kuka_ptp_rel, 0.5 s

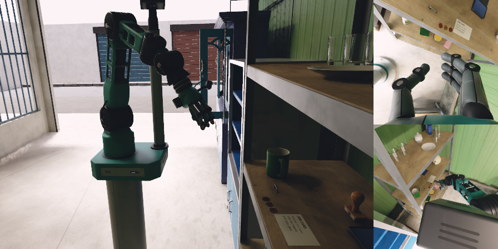R joints -44 11 111 -14 27 26, 327 395 230, 20 50 -84, 84 36 41, 19, tips 0 -18 122, 19 16 123, 0 16 123, -19 16 123. Camera 1144 401 458, -96 -7 -27, -7 100 -2

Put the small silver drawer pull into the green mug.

PTP_REL {A1 -3.60, A2 12.24, A3 -6.09, A4 -3.11, A5 -6.68, A6 -17.44}
GRIP(19.3)
